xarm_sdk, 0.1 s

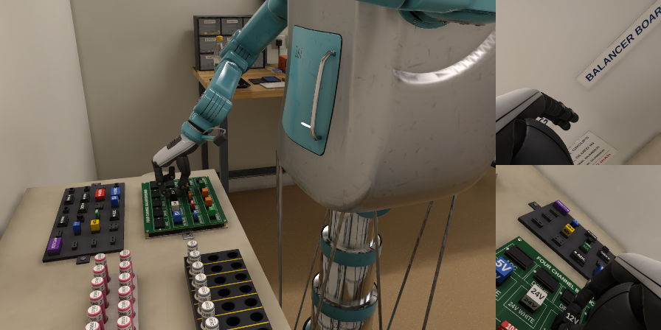R 350 -220 42, 1 3 -100, 100 -2 0, 3, tips 16 33 124, 19 57 125, 6 44 64. L 516 -36 506, 0 0 -100, -100 0 0, 96, tips 15 12 123, 21 -106 124, 4 -106 125. Base. Camera 397 654 476, -23 -89 -39, -97 25 0
right.set_servo_cartesian([349.9, -220.4, 42.4, 179.7, -1.7, 88.6])
right.set_gripper_position(22)
right.move_thumb(16.1, 33.4, 123.7)
right.move_index(18.9, 57.2, 125.2)
right.move_middle(6.5, 44.5, 63.7)
left.set_servo_cartesian([516.2, -36.3, 505.8, -179.8, -0.1, -89.9])
left.set_gripper_position(850)
left.move_thumb(15.2, 12.0, 123.1)
left.move_index(21.2, -105.7, 124.2)
left.move_middle(4.1, -106.2, 125.3)
base.move(0.0, 0.0, 0.0)

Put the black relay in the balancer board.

right.set_servo_cartesian([347.6, -220.7, 32.4, 180.1, -2.1, 88.7])
right.set_gripper_position(0)
right.move_thumb(21.2, 72.8, 101.9)
right.move_index(24.6, 19.7, 101.3)
right.move_middle(6.5, 44.3, 64.3)
left.set_servo_cartesian([516.5, -36.5, 506.0, -179.7, -0.1, -90.0])
